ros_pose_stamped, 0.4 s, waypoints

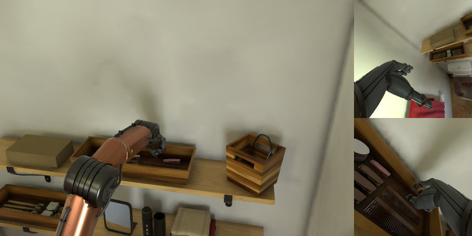R 340 -636 55, 10 -10 -99, 67 -73 14, 0, tips 16 45 100, 18 79 105, 5 25 71, -7 26 55. L 295 -30 348, 0 0 -100, -100 0 0, 81, tips 13 10 103, 18 -89 104, 3 -89 105, -11 -90 102. Camera -561 -135 715, 75 -49 -44, -55 -84 0
right_pose: {position: {x: 0.3405, y: -0.6362, z: 0.0550}, orientation: {x: 0.931, y: 0.359, z: 0.026, w: 0.066}}
right_gripper: {position: 0.0000}
right_thumb: {thumb_x: 0.0160, thumb_y: 0.0455, thumb_z: 0.0998}
right_index: {index_x: 0.0176, index_y: 0.0786, index_z: 0.1055}
right_middle: {middle_x: 0.0047, middle_y: 0.0249, middle_z: 0.0705}
right_ring: {ring_x: -0.0075, ring_y: 0.0255, ring_z: 0.0553}
left_pose: {position: {x: 0.2952, y: -0.0298, z: 0.3480}, orientation: {x: -0.707, y: 0.707, z: -0.001, w: 0.000}}
left_gripper: {position: 0.0806}
left_thumb: {thumb_x: 0.0126, thumb_y: 0.0103, thumb_z: 0.1033}
left_index: {index_x: 0.0178, index_y: -0.0890, index_z: 0.1043}
left_middle: {middle_x: 0.0033, middle_y: -0.0895, middle_z: 0.1053}
left_ring: {ring_x: -0.0106, ring_y: -0.0901, ring_z: 0.1021}

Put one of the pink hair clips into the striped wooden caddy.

right_pose: {position: {x: 0.3529, y: -0.6312, z: 0.0490}, orientation: {x: 0.930, y: 0.360, z: 0.026, w: 0.066}}
right_thumb: {thumb_x: 0.0148, thumb_y: 0.0459, thumb_z: 0.0996}
right_index: {index_x: 0.0177, index_y: 0.0795, index_z: 0.1055}
right_middle: {middle_x: 0.0046, middle_y: 0.0237, middle_z: 0.0680}
right_ring: {ring_x: -0.0074, ring_y: 0.0265, ring_z: 0.0543}
left_pose: {position: {x: 0.2955, y: -0.0299, z: 0.3472}, orientation: {x: -0.707, y: 0.707, z: -0.001, w: 0.001}}
